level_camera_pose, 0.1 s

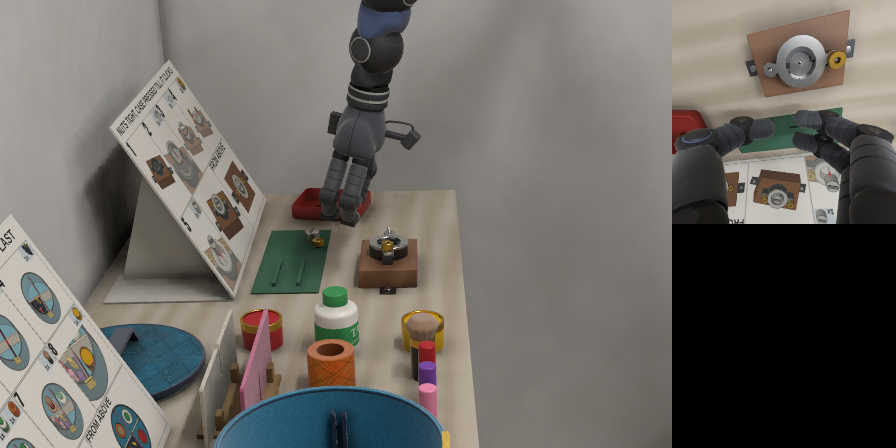R -10 577 1558, -20 98 8, -31 1 -95, 21, tips 0 -22 158, 15 21 160, -15 22 160. Base. Camera 1459, -2 36 93, 100 5 0
R497644639480598508469501405021t500500500i500500500m500500500 B500500500

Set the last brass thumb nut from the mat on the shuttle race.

R494645645468594512504514401021
